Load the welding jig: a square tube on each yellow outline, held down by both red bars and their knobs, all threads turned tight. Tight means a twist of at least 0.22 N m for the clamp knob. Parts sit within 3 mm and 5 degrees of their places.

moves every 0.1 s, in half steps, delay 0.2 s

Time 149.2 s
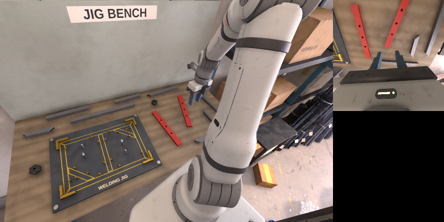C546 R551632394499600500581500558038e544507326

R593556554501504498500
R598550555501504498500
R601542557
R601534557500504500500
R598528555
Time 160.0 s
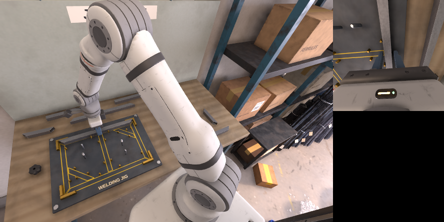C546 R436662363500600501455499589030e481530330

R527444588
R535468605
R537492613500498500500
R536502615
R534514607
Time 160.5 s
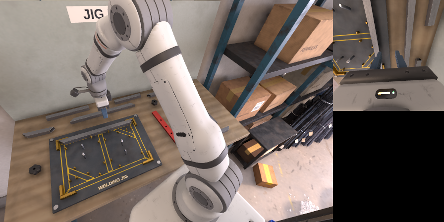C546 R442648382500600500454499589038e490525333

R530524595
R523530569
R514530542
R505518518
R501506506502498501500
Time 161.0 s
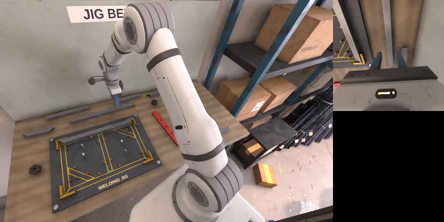C546 R449653405500600500453500588038e493534347

R500500500
hold
hold
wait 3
R485502490
R466504479
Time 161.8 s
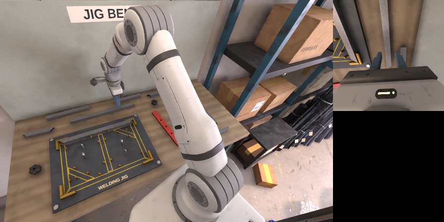C546 R449655406499600501452499588038e493536349

R443514466501502498500
R432526462
R437540465498502499500
R455548474
R478544486
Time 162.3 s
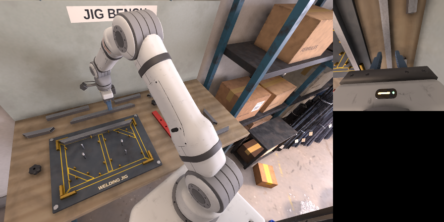C546 R438659399500600501453499588038e487539347

R492532495
R498516499
R500506500
hold
hold
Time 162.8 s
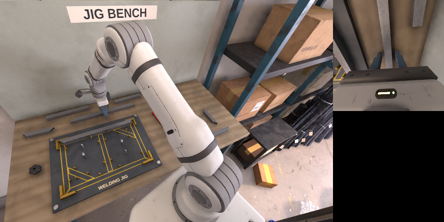C546 R433667397500600500454500589038e481545348

R502498501502500501462
hold
R500500500500500500500
R500500500
hold
hold
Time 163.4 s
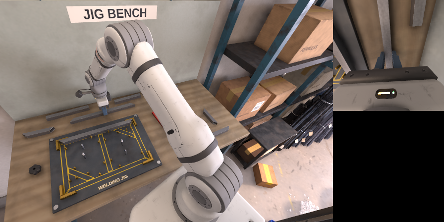C546 R433667397500600501454499589021e481545348

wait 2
R500476500
R502452497
R506422480
R514410455
R523422427
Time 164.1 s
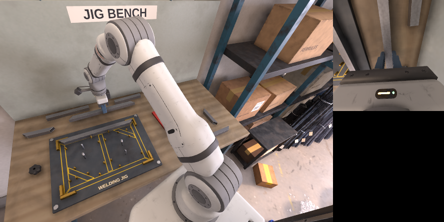C546 R434661396500600501454499589020e482543347

R532450404
R536478390
R538490387
R539496385
R538498387
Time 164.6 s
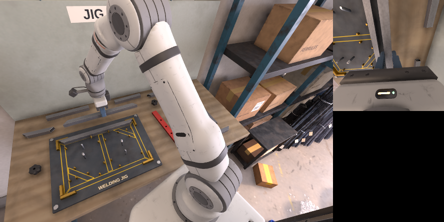C546 R440648376500600501454499589020e490525333

R538498387498502499500
R538498387
R538496387
R538496387500500500500
R538496387
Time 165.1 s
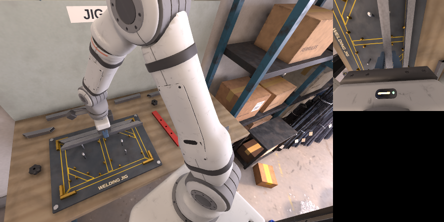C546 R450648347500600501455499589020e495515318

R537500389
R534508398
R528518414
R520524442
R510526469
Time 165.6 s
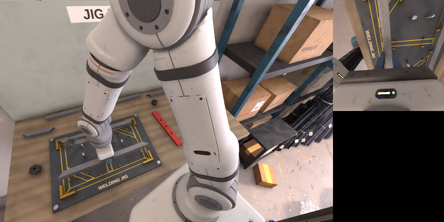C546 R459649320500600501455499589020e499509304

R503524488
R499520497
R500514500
R500510500
R500506500
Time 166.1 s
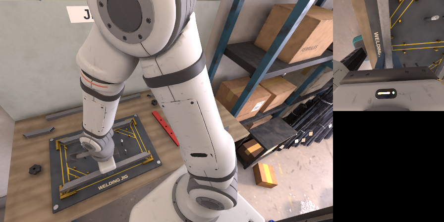C546 R461656314500600500454500589020e495511302

R500504500
R502502501
hold
hold
hold
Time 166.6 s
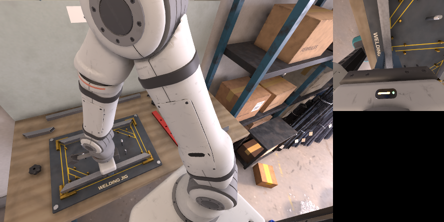C546 R461657314500600500454500589020e493512303

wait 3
R500506500
R499512502
R499516502
R500516500
R501516498
R501514498
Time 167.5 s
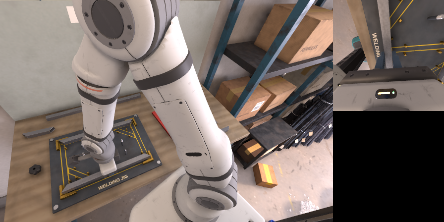C546 R461660314500600500454500589020e490513304

R501514498
R501512498
R501508498
hold
hold
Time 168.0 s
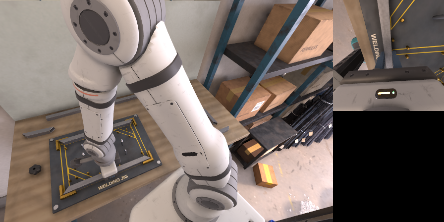C546 R461664314500600500455499589020e486516305

R501502498501500498510
hold
hold
hold
hold
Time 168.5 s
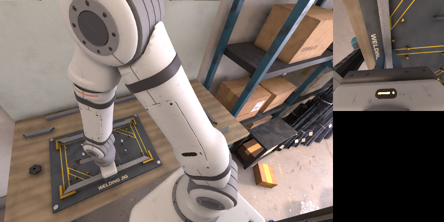C546 R461664314500600501455499589021e486516305

hold
R500476500
R503452502
R524430515
R545428531499500502508
R554444560
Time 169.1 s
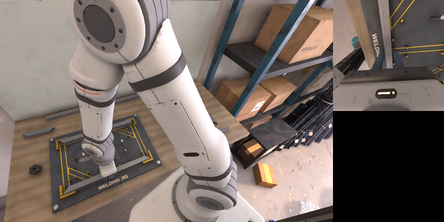C546 R461660314500600501455499589030e490514304

R555466585
R558486596499500497500
R565496595
R575500590
R580500586
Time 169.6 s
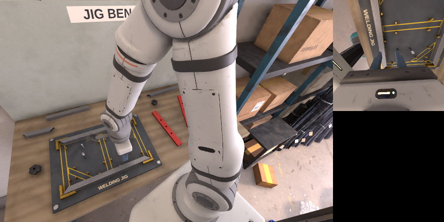C546 R474648329500600500455500589038e508506308

R586500581
R593502573
R599502565
R602500560
R606500553
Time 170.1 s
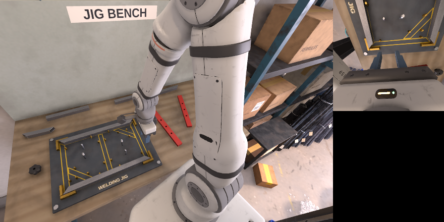C546 R494648350500600500455500589038e518506318

R610500546
R613502538500500500500
R614502529
R617502522
R618500515
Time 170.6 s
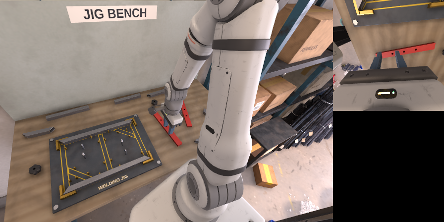C546 R518648362500600500455500589038e531506324

R618500508
R618500504
R618502504
R619502506
R618506515
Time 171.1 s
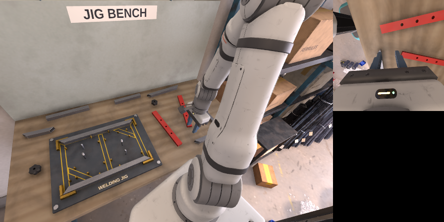C546 R547648366500600500455500589038e545506325

R614508525
R605518533
R591524536
R565530529
R538530519
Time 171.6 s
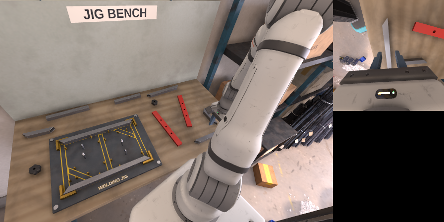C546 R576649369500600500455500589038e560510329

R515520510
R505508503
hold
hold
hold
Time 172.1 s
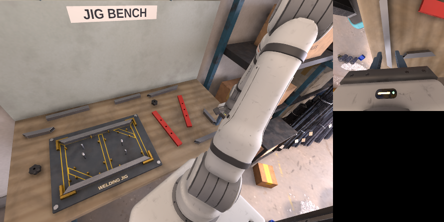C546 R588655374501600500455500589038e566515335

R493514496
R489530491
R489546491
R493550496
R497544498
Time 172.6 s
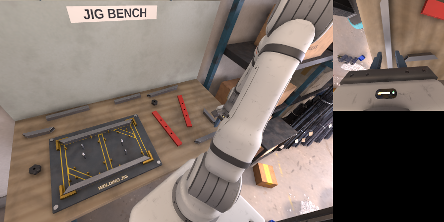C546 R586659373501600500455500589038e567516337

R498532499
R500516500
hold
hold
hold
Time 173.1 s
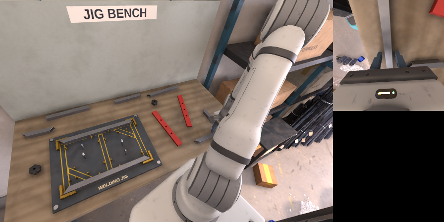C546 R586667373501600500455500589038e570522344

R500500500500500500462
hold
hold
hold
hold
hold
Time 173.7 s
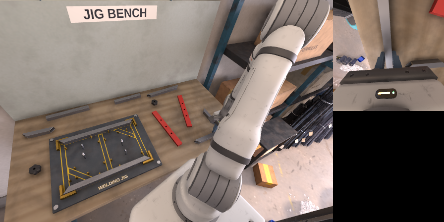C546 R586667373501600500455500589020e570522344

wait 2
R500476500
R498452499500502500500
R483424497502508501500
R465414492500516500500
R441426489500526500500
R424450485500534500500
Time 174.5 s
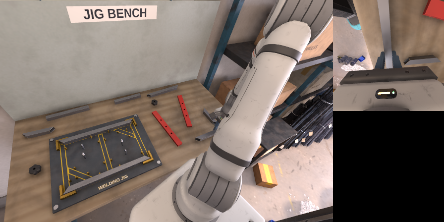C546 R585659372501600501457500590020e567516338

R415478484499538502500
R414492483499540502500
R414500483499540502500
R414498483500540500500
R414498486500538500500
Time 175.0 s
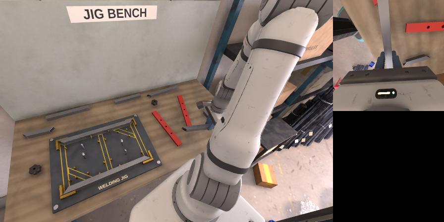C546 R567648369501600500484500599020e553508327

R413500488500538500500
R413500492499540502500
R412500494499540502500
R412498494501540503500
R411500491502540501500
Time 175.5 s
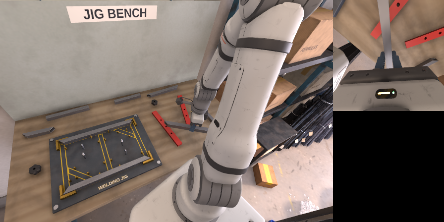C546 R545648366501600500518500598020e542506325

R411500487500540500500
R411500484500538500500
R410498481499538502500
R412498478501540503500
R414500474500540500500
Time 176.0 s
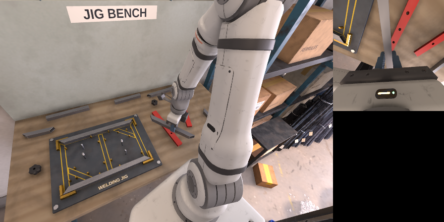C546 R523648363501600500550499587020e531506324

R414500474500540500500
R415500477500540500500
R416502480501538503500
R422510484501536503500
R432518488499530502500
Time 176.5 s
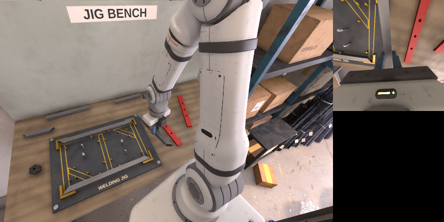C546 R501648357501600500576499565020e521506321

R452526493500522500500
R472528496500512500500
R489524498
R498518499
R500514500
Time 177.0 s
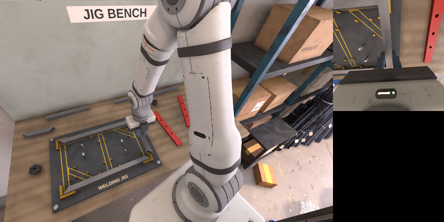C546 R487653354501600500589500546020e511510324

R500512500
R500508500
R500506500
hold
hold
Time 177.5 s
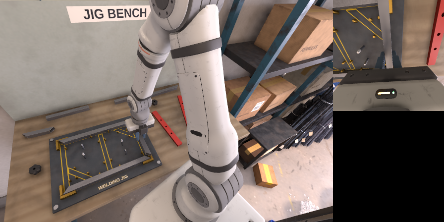C546 R486657353500600499589500545020e508512327

hold
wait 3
R500504500502500501500
R500512500
R500512500
R497508501
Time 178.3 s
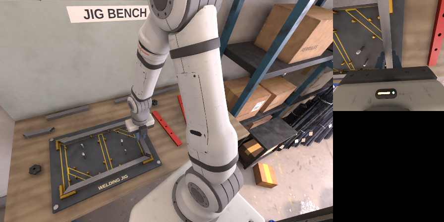C546 R486658354500600500589500546020e508513327

R497506501
R498508499
R498512499
R501514498
R503516499
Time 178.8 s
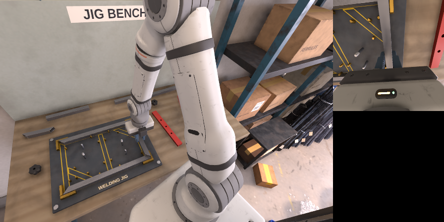C546 R486661354500600500589500546020e506515329

R502514501
R502510501
hold
hold
R500502500500500500510
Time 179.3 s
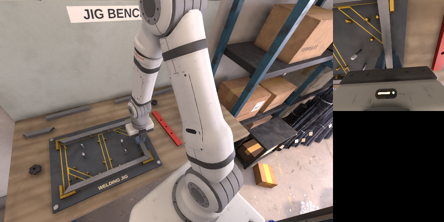C546 R486664354500600500589500545020e504517332

hold
hold
hold
hold
hold
R501476498
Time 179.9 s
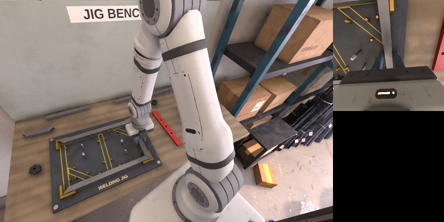C546 R486665354500600500589500545030e503517332

R502452504500502500500
R507430523500512500500
R513426546500522500516
R518442568500532500500
R523464580500538500500
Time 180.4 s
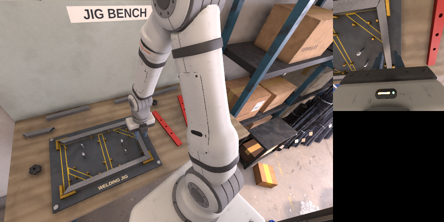C546 R487655356500600500591500541030e509512327

R522484585500542500500
R522494585501542498500
R523500583501540498500
R523500583500540500500
R523500583500542500500
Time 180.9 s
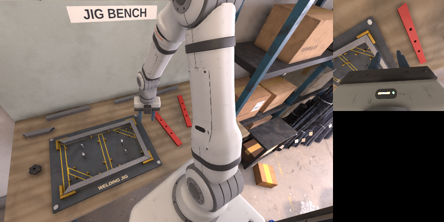C546 R492648374499600500599501512046e517511330

R523500583500542500500
R523500583501540498500
R523502583501540498500
R522500585503540499500
R522500585502542501500
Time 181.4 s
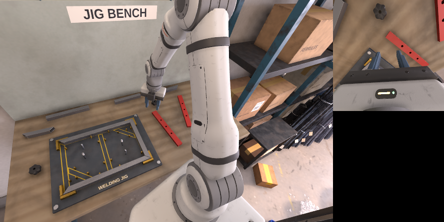C546 R498648397500600500596500473046e519517341

R523500583500542500500
R523502583500540500500
R523500583501540498500
R523500583503540499500
R523504583502540501500
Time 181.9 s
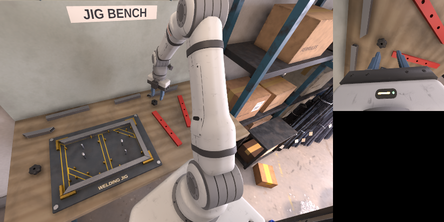C546 R504648418500600500581500441046e522525352

R521510582500540500500
R521516579500538500500
R519522571501534498500
R515526552503526499500
R510528532502516501500
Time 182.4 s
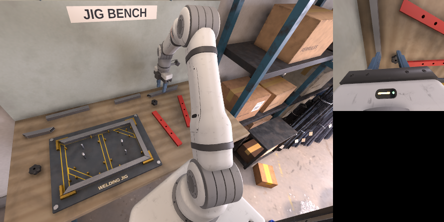C546 R509650439500600500556500417046e524536364

R505518515502508501500
hold
hold
hold
hold
